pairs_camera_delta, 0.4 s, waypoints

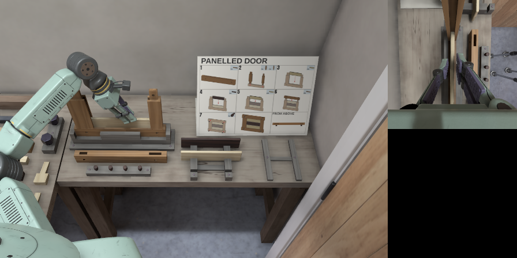R -220 -47 1175, 40 55 74, 0 80 -60, 18. Base. Camera 1078, 2 -59 -81

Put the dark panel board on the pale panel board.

position x=+38 y=+18 z=-49 rotation rx=+2.6 ry=-1.9 rz=+2.6 grip=+16 | base forward=+0 left=+0 turn_left=+0.0
